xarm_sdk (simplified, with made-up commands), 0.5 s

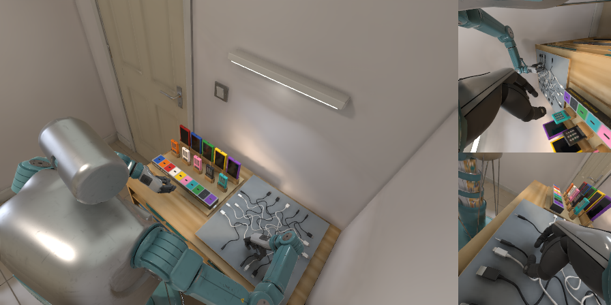R 347 -425 825, -24 9 -97, 37 93 0, 11, tips 17 29 106, 18 65 107, 6 43 74. L 359 -19 1024, 73 -30 -62, 38 92 0, 16, tips 15 -25 124, 15 -69 125, 6 -44 74. Base. Camera -102 -440 1843, 65 26 -71, 45 -89 9
right.set_servo_cartesian([347.0, -425.2, 825.4, -179.8, -14.9, 158.0])
right.set_gripper_position(95)
right.move_thumb(17.4, 28.7, 105.7)
right.move_index(17.7, 65.3, 107.1)
right.move_middle(6.2, 43.5, 74.0)
left.set_servo_cartesian([358.7, -19.0, 1024.0, -179.9, 51.9, 157.6])
left.set_gripper_position(143)
left.move_thumb(15.0, -24.9, 124.2)
left.move_index(15.1, -68.5, 125.4)
left.move_middle(6.2, -43.7, 74.2)
base.move(0.0, 0.0, 0.0)

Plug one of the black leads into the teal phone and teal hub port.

right.set_servo_cartesian([332.0, -426.2, 809.5, -179.7, -14.9, 146.3])
right.set_gripper_position(91)
right.move_thumb(17.8, 29.1, 106.7)
right.move_index(17.5, 65.3, 107.7)
right.move_middle(6.2, 43.5, 75.0)
left.set_servo_cartesian([358.8, -18.9, 1023.7, -179.9, 51.9, 157.6])
left.set_gripper_position(145)
left.move_thumb(14.7, -25.0, 124.9)
left.move_index(14.6, -68.4, 125.4)
left.move_middle(6.1, -43.6, 74.2)
base.move(0.0, 0.2, 0.0)
